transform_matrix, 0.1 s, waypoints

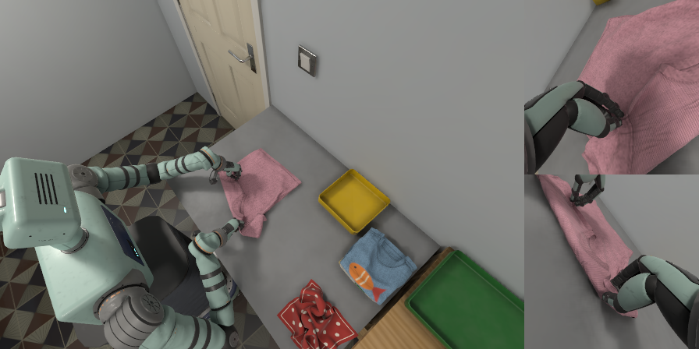R 391 -112 22, 21 0 -98, 97 14 20, 0, tips 11 38 102, 14 48 105, 3 45 103. L 518 85 22, -13 4 -99, -94 31 14, 0, tips 12 -37 102, 21 -44 104, 3 -45 104. Base. Camera 371 -455 983, 22 43 -88, 77 -63 -11
right matrix: -0.142 0.968 0.206 0.391 0.989 0.145 0.000 -0.112 -0.030 0.204 -0.978 0.022; gripper: 0.000; thumb: 0.011 0.038 0.102; index: 0.014 0.048 0.105; middle: 0.003 0.045 0.103
left matrix: -0.310 -0.941 -0.132 0.518 -0.951 0.308 0.042 0.085 0.001 0.139 -0.990 0.022; gripper: 0.000; thumb: 0.012 -0.037 0.102; index: 0.021 -0.044 0.104; middle: 0.003 -0.045 0.104
base: 0.000 0.000 0.000

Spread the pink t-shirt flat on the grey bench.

right matrix: -0.142 0.968 0.206 0.391 0.989 0.145 -0.001 -0.111 -0.031 0.204 -0.978 0.023; thumb: 0.016 0.058 0.091; index: 0.017 0.030 0.097; middle: 0.004 0.039 0.101
left matrix: -0.322 -0.938 -0.129 0.505 -0.947 0.318 0.047 0.088 -0.003 0.138 -0.990 0.045; thumb: 0.016 -0.058 0.092; index: 0.017 -0.029 0.097; middle: 0.004 -0.039 0.101
